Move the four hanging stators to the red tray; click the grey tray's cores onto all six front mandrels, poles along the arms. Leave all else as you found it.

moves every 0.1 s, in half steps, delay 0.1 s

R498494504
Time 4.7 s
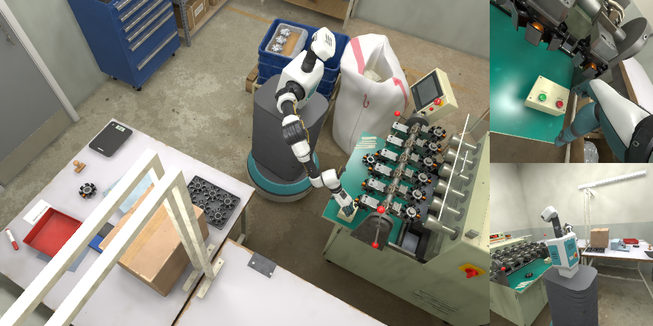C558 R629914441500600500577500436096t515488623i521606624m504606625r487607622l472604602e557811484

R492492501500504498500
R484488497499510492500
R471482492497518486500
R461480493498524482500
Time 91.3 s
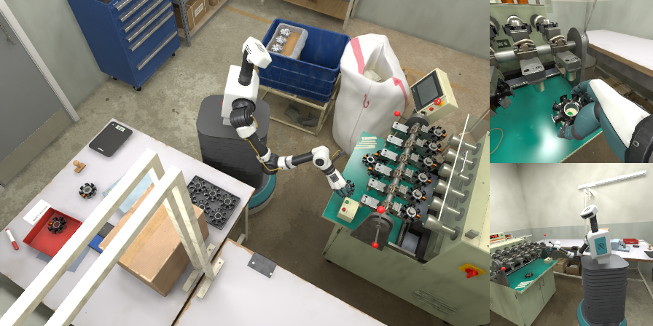C558 R633894459558581509524493403080t514502625i521596625m504597625r488590621l472592608e537906499

R481404443500502502500r500495500
R481412437500502504500
R476420426498502504500
R473440416498504504500
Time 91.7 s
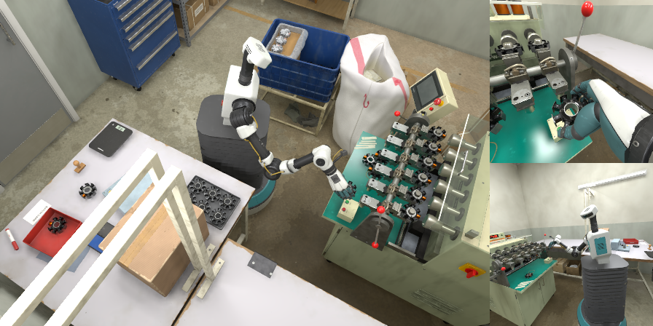C558 R629878446557582508523494403080t514502625i521596625m504597625r488590621l472592608e540896485

R470460408498504502500
R470474402500506502500
R468486400500506504500
R470490400
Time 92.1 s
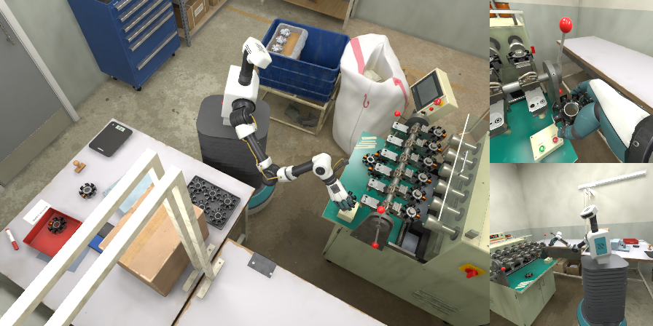C558 R624873426555583507520495402080t514502625i521596625m504597625r488590621l472592608e534886470

R470492404498504502500
R473492414498504502500
R479494436498504502500
R487494463
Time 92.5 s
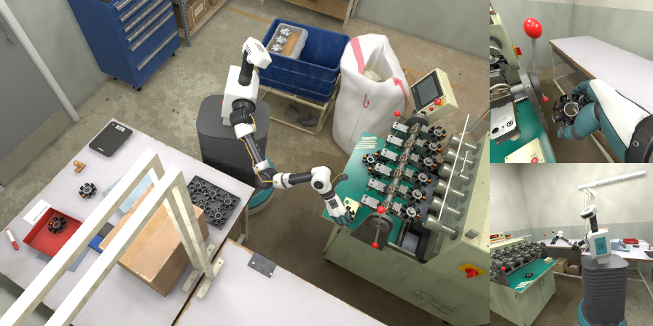C558 R619873408554584505518495402080t514502625i521596625m504597625r488590621l472592608e529879463

R493494487
hold
Rt506558485r499496500
hold
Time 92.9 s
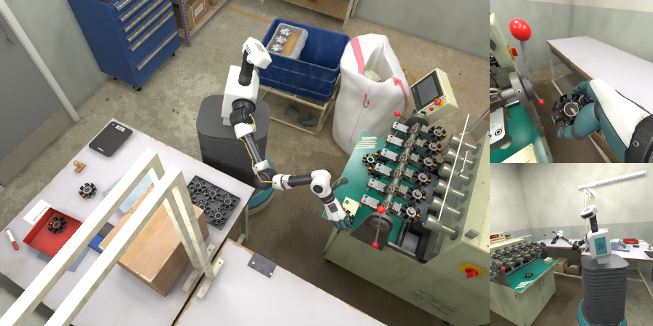C558 R618873406554584505517494402080t514502625i521596625m504597625r488590621l472592608e529879462

hold
B498501499
B494503496
B488506493
